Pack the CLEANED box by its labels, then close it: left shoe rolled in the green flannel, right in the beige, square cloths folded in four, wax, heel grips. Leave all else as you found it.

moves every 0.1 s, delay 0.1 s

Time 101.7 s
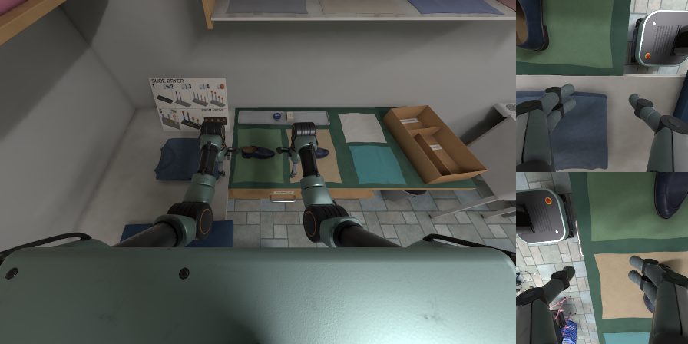C560 R540672357500600500504500600074t500454645i512545647m488545646e546615277 L461672358500600500496500400074t500546646i512455647m488455647e455614278 E500560

R489512503t500511500i500488500m500488500 L509512501t500489500i500512500m500512500
R487515504500499500500t500501500i500499500m500499500 L512515502500499500500t500499500i500502500m500502500
R484518504500498500500t500507499i500495499m500495500 L513517502501498500500t500493499i500506499m500506499
R483518504t500501500i500499500m500499500 L513518502t500499500i500501500m500501500
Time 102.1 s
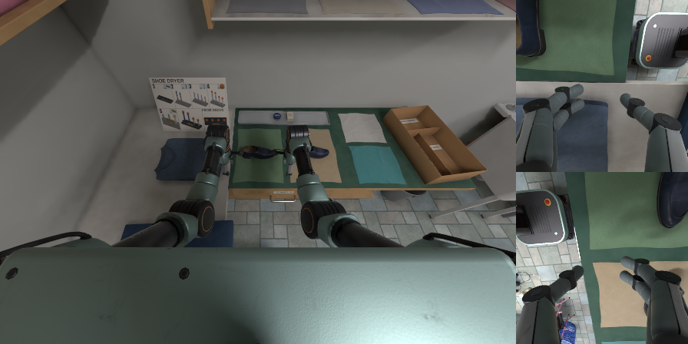C560 R536677359500600499502501600053t500464646i512535647m488534646e544613279 L465677359500600499498499400053t500535646i512465647m488466647e457613280 E500560

R484518503501499500500t500507499i500494499m500495499 L513519501t500493499i500506499m500505499
R484520502501499500500t500502500i500497500m500497500 L513520501500499500500t500499500i500503500m500502500
R485520502t500504500i500497500m500497500 L513519501t500495499i500504500m500504500
R488517501t500509498i500493499m500493499 L511517501t500501501i500500501m500500501
